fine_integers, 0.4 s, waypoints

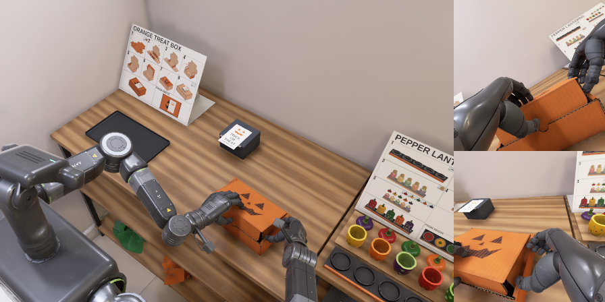R 531 -275 882, 5 68 -73, 99 -12 -5, 60, tips 16 9 124, 21 84 125, 4 84 126, -13 84 122, -27 87 109. L 491 -143 906, 58 -18 -80, -80 6 -60, 38, tips 15 -21 124, 21 -74 125, 4 -76 125, -12 -75 121, -28 -76 109. Base. Camera -78 -559 1958, 53 42 -74, 61 -79 -1
53071,-27507,88185,-19055,-16490,-7021,5987,1553,904,12431,2088,8391,12527,379,8391,12551,-1263,8411,12163,-2707,8660,10919,49078,-14323,90582,-17943,20189,-7817,3850,1502,-2144,12415,2116,-7429,12511,375,-7559,12525,-1225,-7473,12137,-2752,-7626,10941,0,0,0

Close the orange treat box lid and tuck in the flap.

52771,-27493,86450,-19156,-16611,-6880,4479,152,1705,12233,1938,8335,12533,382,8408,12554,-1260,8429,12165,-2707,8656,10921,47630,-14130,90287,-17991,20208,-7756,3673,1496,-2024,12483,2116,-7333,12612,374,-7213,12528,-1223,-7411,12128,-2755,-7611,10941,-7,-2,0
